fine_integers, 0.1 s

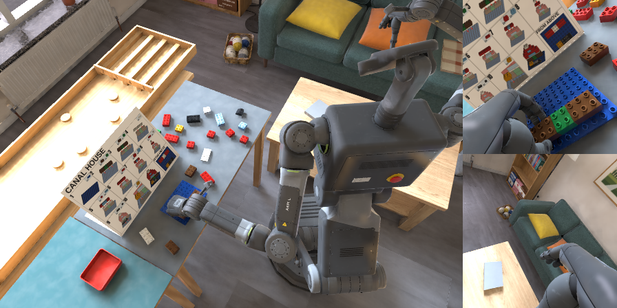R 452 -183 422, 0 0 -100, 100 0 0, 96, tips 15 -12 123, 21 106 124, 4 106 125, -13 107 122, -28 104 102. L -25 630 29, 0 0 -100, -56 -83 0, 29, tips 14 -24 124, 23 -68 125, 6 -68 125, -10 -43 56, -22 -42 51. Base. Camera -509 416 1207, 53 1 -85, -5 -100 -4
45169,-18255,42158,-22208,-22202,-50,9600,1494,-1202,12307,2112,10564,12424,395,10633,12532,-1255,10668,12163,-2815,10436,10223,-2493,62966,2878,-30044,9161,34,2928,1400,-2415,12395,2334,-6837,12495,640,-6850,12480,-1040,-4317,5573,-2190,-4173,5101,0,0,0

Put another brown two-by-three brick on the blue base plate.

45171,-18237,42158,-22211,-22206,-47,9600,1492,-1200,12307,2112,10562,12425,393,10631,12533,-1256,10666,12164,-2815,10434,10224,-2161,62841,3681,-30055,9156,41,3143,1400,-2315,12395,2312,-6985,12493,638,-6995,12488,-1060,-4351,5547,-2146,-4171,5106,-7,-4,5
